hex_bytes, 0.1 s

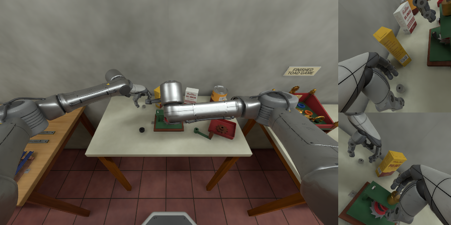R -2 476 474, 3 100 5, 1 -5 100, 51, tips 13 17 134, 26 83 136, 7 84 135, -11 43 67. L -157 539 595, 0 100 0, -76 0 -65, 55, tips 13 -15 134, 26 -86 136, 7 -87 135, -11 -43 71. Base. Head 0 46. Camera 1342, 0 72 69, 100 0 0

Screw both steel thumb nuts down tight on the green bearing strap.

7DC80E776800800800849800800800800800800800800800800800800800800800800800800781800800800800800800800800800800800800800800800800800
